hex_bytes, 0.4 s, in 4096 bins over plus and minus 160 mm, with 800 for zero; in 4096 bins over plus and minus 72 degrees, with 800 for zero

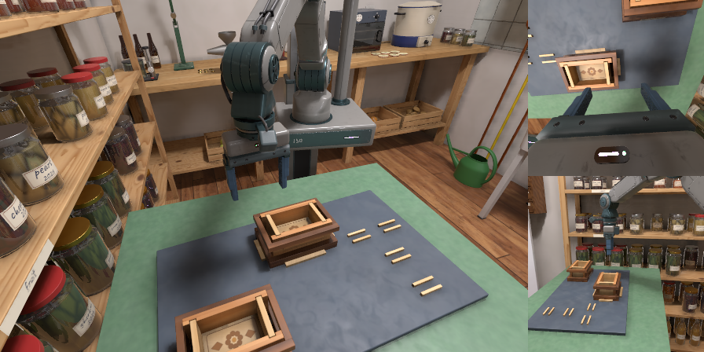R -25 315 414, 0 100 0, -94 0 -33, 90. Base. Camera 516, -3 57 82, 100 5 0

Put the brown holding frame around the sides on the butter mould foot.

7FF8057BC8008008002E3800800800
